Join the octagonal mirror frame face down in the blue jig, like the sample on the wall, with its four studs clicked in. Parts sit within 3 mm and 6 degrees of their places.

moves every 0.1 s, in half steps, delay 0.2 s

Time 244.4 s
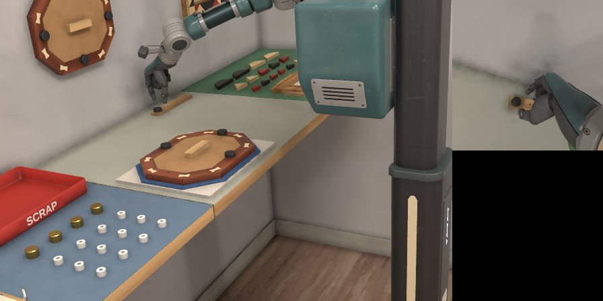C522 R436634689499600503436497576022t515521624i516573626m506544574r490540566l478539560e532559665

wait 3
R500498496
hold
hold
R502498496
hold
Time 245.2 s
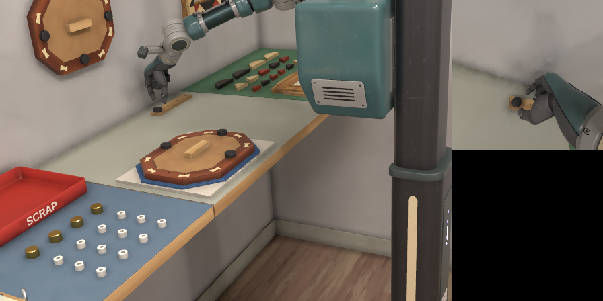C522 R436634689499600503436497576022t515521624i516573626m506544574r490540566l478539560e532559665

R500502496
R494512490
R491520489
R494524490
R498522492t500505500i500493499
R500516496501500502500
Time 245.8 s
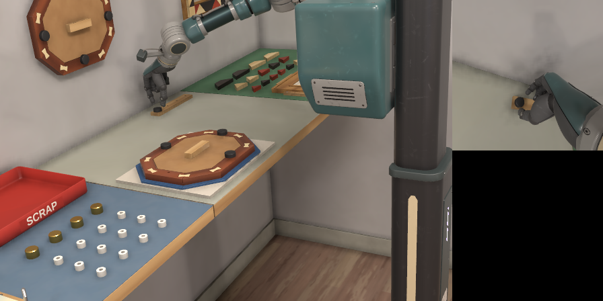C522 R434637688499600503436497576022t515521624i516573626m506544574r490540566l478539560e530562664

R501510497t500505500
Rt500504500i500496500
Rt500504500
Rt500504500i500496500
Rt500502500i500501500
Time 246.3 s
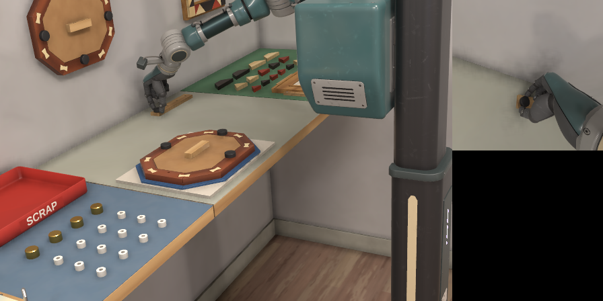C522 R434641687498600503436496576013t515527624i516566625m506544574r490540566l478539560e530563664

Rt500504499i500496499
Rt501508498i501492498m500500498r500500498l501501498
R501492497t501511497i501488497m500500497r500500497
R501480497m500500497l501501497
R503460489t500511497i501488497m500500497r500500497
R506442471500498500500m500500497r500500497l501500498e508466502
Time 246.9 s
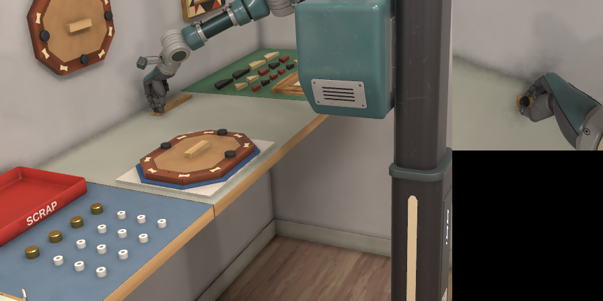C522 R434640687498600503436496576010t515529624i515564625m506544572r490540564l479540558e530562664

R509440441500496500500m500500497l500500498e513460502
R514458410500494500500t501511497m500500497r500500497l500500498e510468501
R517480388499490498500e506476499
R520494377499490498500m500500497r500501497l500501498
R520500372499490498500
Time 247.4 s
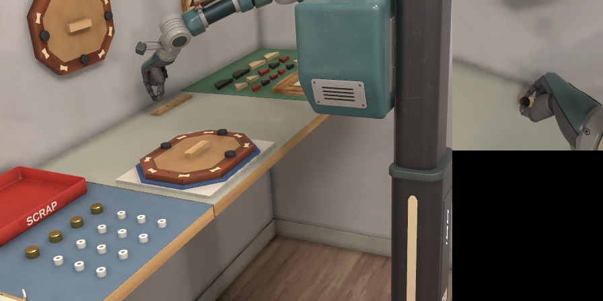C522 R436628673497600503433496574010t515529624i515564625m507544567r490540560l479540554e533553664

R519498370500490500500m500500497r500501498l500501498
R519498370500490500500e471490482
R519500370499490498500e462486476
R520500372499490498500m500501499r500501499l500501499e459492473
R521500371499490498500e453496467
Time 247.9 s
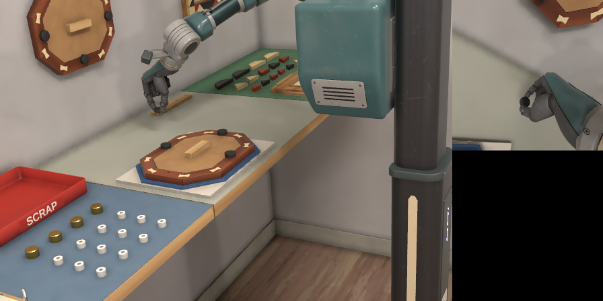C522 R441627636497600503426496567010t515529624i515564625m507544563r490541557l478541552e527550660

R520500372497490499500e450496462
R520500372500488500500r500501499e447494457
R520500372500488500500e442500449
R519500370499490498500e438504442
R519500370499490498500e437504433
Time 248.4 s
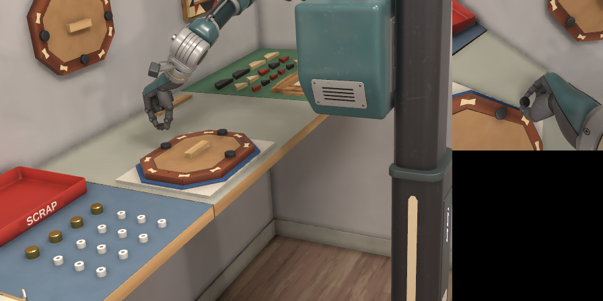C522 R446627605497600502420496560010t515529624i515564625m507545563r490542556l478542551e513549649

R519500370500490500500e439504429
R518506380500490500500e444510424
R516516393500492500500e450518427
R512524418500494500500e463522445
R507524449498496501500e477530465
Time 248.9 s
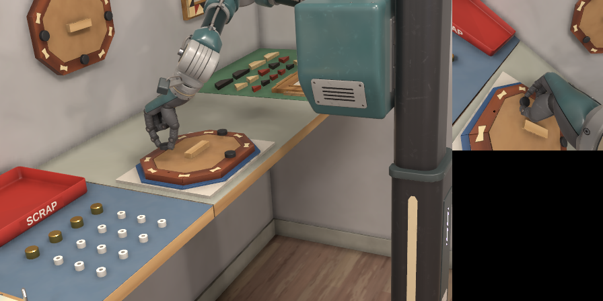C522 R451628572497600501415496552010t515529624i515564625m507545563r490543556l478542551e497551630

R503518477e490530492
R503508494
hold
hold
hold
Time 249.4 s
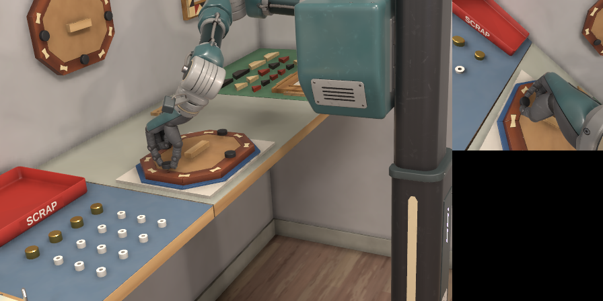C522 R452633562496600501414497551010t515529624i515564625m507545563r490543556l478542551e494556625

hold
hold
R500500500
hold
hold
R502500499
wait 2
R502502496e499510498
R503506494e498522501
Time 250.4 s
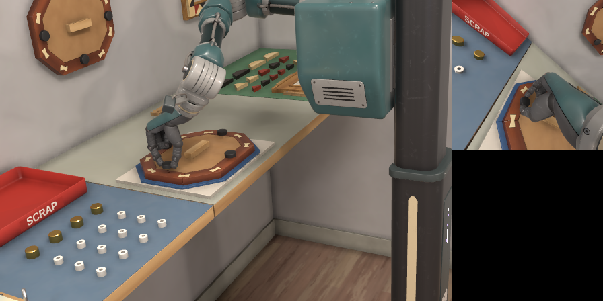C522 R452633563496600501414497550010t515529624i515564625m507545563r490543556l478542551e494556625

R501508495e498526501
R501506497e499524503
R502506499e501518506
R502506499
R502504499
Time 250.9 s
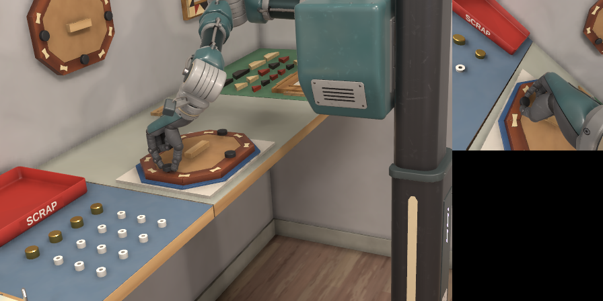C522 R452634562496600501414497551010t515529624i515564625m507545563r490543556l478542551e494562626

hold
hold
Rt500505499i501494499
R501502497t501500500i500499500
Rt500499500i500501500
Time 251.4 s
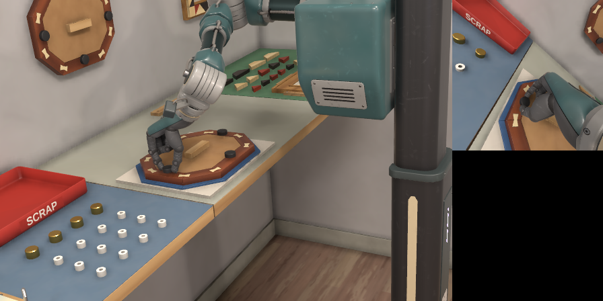C522 R452635562496600501414497551011t515529624i515564626m507545563r490543556l478542551e494562626

Rt500498500i500501500
R502500499t500498500i500502500
Rt500497500i500503500
Rt500493500i500506500m500499504r500500503l501498502
Rt500492500m500499506r500499504l500499503
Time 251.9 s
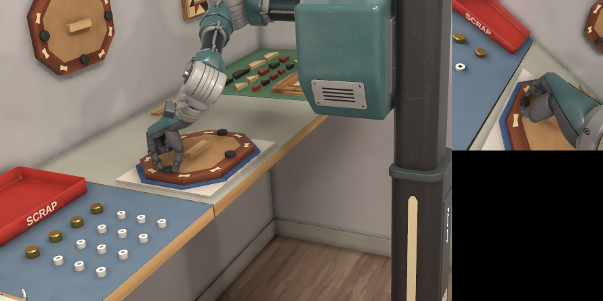C522 R452635562496600501414497551014t515526624i515567626m507545563r490543556l478542551e494562626

Rt500493500m500500507r500498507l501498505
Rt500495500m500500506l500499504
R501498497t500498500m499500505r500500504
R501496497t500502500r500500502l500500502
R502494499t500504500r500500502
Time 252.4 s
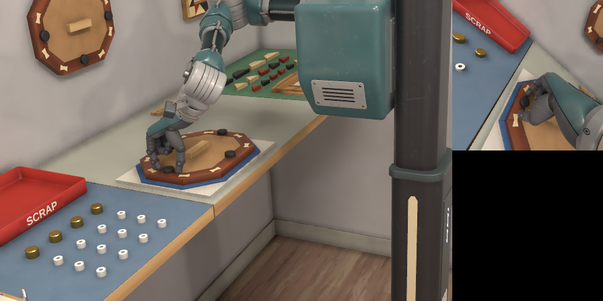C522 R452635562496600501414497551025t515518624i515572626m507544572r490541563l478540557e494562626

R502496499m500500502l500500502
Rr500500502
Rl501500501
Rl501499501
R501494497
R501482497
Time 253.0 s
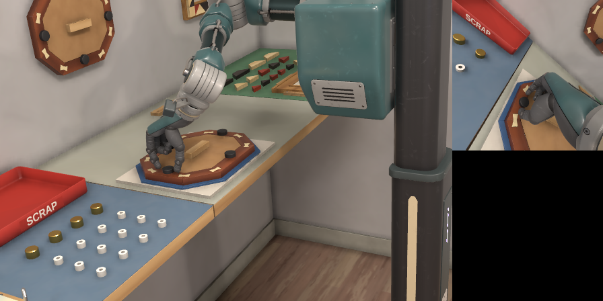C522 R452634562496600501414497551021t515522624i515572626m506543574r490541566l479539559e494562626

R502474499
R502472499
R502478499
hold
hold
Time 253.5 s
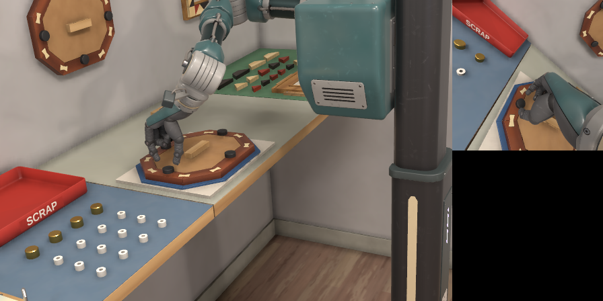C522 R452629562496600501414497551021t515522624i515572626m506543574r490541566l479539560e495559627

hold
Rt504502501i500502500m500500501
Rt529516498i500518499m499501514r500499504l500500501
Rt548536485i503544491m498530546r498509534l500500514
Rt547554468i508560478m497583543r493551554l492522540
Rt521562456i510551473m499601515r492594532l482564537
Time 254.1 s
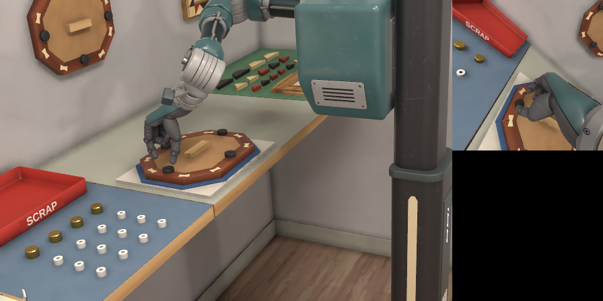C522 R452629562496600501414497551020t553544618i516603623m505554608r490541587l479538568e495559627

Rt495550462i509528480m500577486r495590502l481578513
Rt486529478l484560488
Rt492509494i501498502m501507494r500514490l494525485
Rt497494506i494477519m500481512r500495503l498505496
Rt494479513i490445529m499433515r502456516l503480512
